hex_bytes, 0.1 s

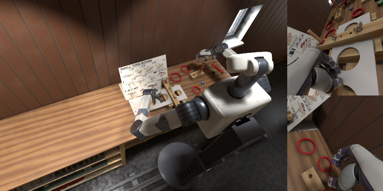R 564 1142 1119, 0 100 0, -84 0 54, 32, tips 15 23 124, 24 71 125, 6 71 125, -10 40 66, -21 39 60. L 187 1282 827, 6 99 9, -59 11 -80, 14, tips 15 -32 124, 21 -61 126, 4 -61 125, -13 -62 122, -27 -64 109. Base. Camera 1362, 5 84 55, 100 -6 0

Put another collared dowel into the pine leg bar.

750796867805804834A9D800800800800800800800800800800800800800800800800800800800800800CBB800800800800800800800800800800800800800800800800800800
